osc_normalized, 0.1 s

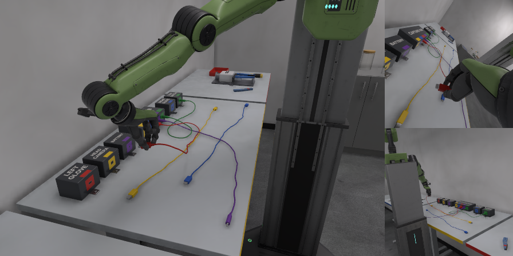R 399 -459 163, -19 14 -97, -98 9 20, 9, tips 14 34 124, 24 58 126, 5 58 125, -10 43 56. Base. Camera 995 -103 517, -85 -32 -41, -34 94 -1

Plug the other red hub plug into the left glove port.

[0.010, 0.001, -0.004, 0.000, 0.000, 0.000, 1.00, 0.000, 0.000, 0.000, 0.000, 0.000, 0.000, 0.000, 0.000, 0.000, 0.000, 0.000, 0.000, 0.120, -0.001, -0.036]
